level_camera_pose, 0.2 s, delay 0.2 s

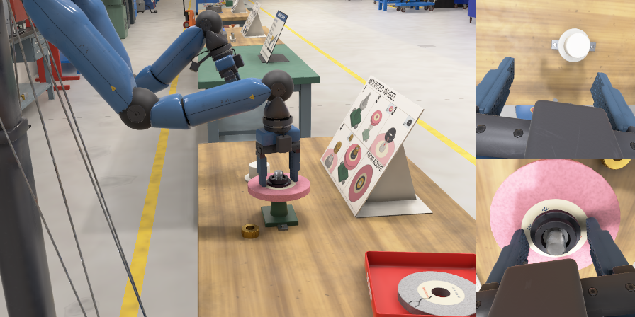R 79 493 1277, 0 100 0, -95 0 -32, 70. L -5 367 1616, 37 93 -7, -6 -6 -100, 94. Base. Camera 597, -1 33 95, 100 3 0
R520623569500600500405500468070 L499592654537593493494494400094 B500500500

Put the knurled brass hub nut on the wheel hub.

R520618569500600500404500472070
